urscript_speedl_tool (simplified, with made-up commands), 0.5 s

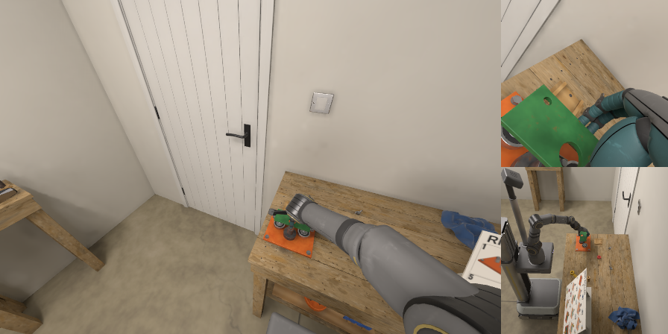R 164 538 391, 0 100 1, 39 -1 92, 52, tips 13 6 104, 20 70 105, 6 70 105. Base. Camera 644, 0 60 80, 100 0 0

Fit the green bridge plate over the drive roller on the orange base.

speedl(in_tool([-0.002, -0.002, 0.007, 0.00, 0.00, 0.00]), a=5)
rq_move(139)
set_thumb([0.000, 0.000, 0.000])
set_index([0.000, 0.000, 0.000])
set_middle([0.000, 0.000, 0.000])
set_base([0.000, 0.000, 0.000])
